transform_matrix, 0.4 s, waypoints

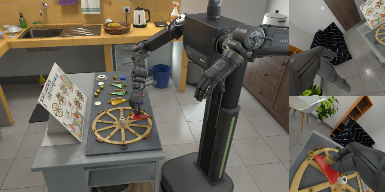R 447 10 107, 4 6 -100, 58 81 7, 3, tips 13 31 105, 20 46 106, 6 47 105, -8 36 47, -19 35 42. L 355 429 428, 0 0 -100, -100 0 0, 81, tips 13 10 103, 18 -89 104, 3 -90 105, -11 -90 102, -24 -88 86. Base. Camera 810 972 830, -33 -79 -52, -92 38 0
right matrix: -0.812 0.582 0.040 0.447 0.584 0.810 0.057 0.010 0.001 0.070 -0.998 0.107; gripper: 0.003; thumb: 0.013 0.031 0.105; index: 0.020 0.046 0.106; middle: 0.006 0.047 0.105; ring: -0.008 0.036 0.047; little: -0.019 0.035 0.042
left matrix: 0.000 -1.000 0.000 0.355 -1.000 0.000 0.002 0.429 -0.002 0.000 -1.000 0.428; gripper: 0.081; thumb: 0.013 0.010 0.103; index: 0.018 -0.089 0.104; middle: 0.003 -0.090 0.105; ring: -0.011 -0.090 0.102; little: -0.024 -0.088 0.086
base: 0.000 0.000 0.000

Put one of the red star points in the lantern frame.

right matrix: -0.812 0.582 0.039 0.449 0.584 0.810 0.055 0.013 0.001 0.068 -0.998 0.106; gripper: 0.000; thumb: 0.017 0.044 0.100; index: 0.019 0.038 0.103; middle: 0.005 0.043 0.103; ring: -0.008 0.035 0.047; little: -0.018 0.035 0.043
left matrix: 0.001 -1.000 -0.002 0.358 -1.000 -0.001 0.000 0.432 0.000 0.002 -1.000 0.426
